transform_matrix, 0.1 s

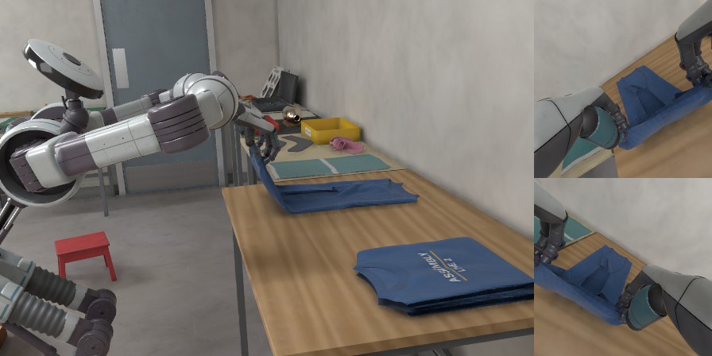R 740 -45 192, 2 1 -100, 100 -5 2, 0, tips 21 53 151, 32 69 156, 6 70 152. L 748 160 191, 2 -1 -100, -100 5 -2, 0, tips 21 -57 151, 30 -71 154, 7 -68 154. Base. Camera 451 -1664 608, 18 94 -28, 98 -20 -5
right matrix: 0.054 0.998 0.023 0.740 0.998 -0.054 0.007 -0.045 0.008 0.023 -1.000 0.192; gripper: 0.000; thumb: 0.021 0.053 0.151; index: 0.032 0.069 0.156; middle: 0.006 0.070 0.152
left matrix: -0.054 -0.998 0.022 0.748 -0.999 0.054 -0.007 0.160 0.006 -0.022 -1.000 0.191; gripper: 0.000; thumb: 0.021 -0.057 0.151; index: 0.030 -0.071 0.154; middle: 0.007 -0.068 0.154
base: 0.000 0.000 0.000

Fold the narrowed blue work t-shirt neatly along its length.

right matrix: 0.054 0.998 -0.009 0.761 0.998 -0.054 0.008 -0.047 0.007 -0.009 -1.000 0.213; thumb: 0.026 0.083 0.137; index: 0.028 0.042 0.143; middle: 0.007 0.065 0.150
left matrix: -0.054 -0.999 -0.010 0.770 -0.999 0.054 -0.006 0.157 0.006 0.009 -1.000 0.211; thumb: 0.026 -0.087 0.136; index: 0.029 -0.051 0.145; middle: 0.007 -0.058 0.149
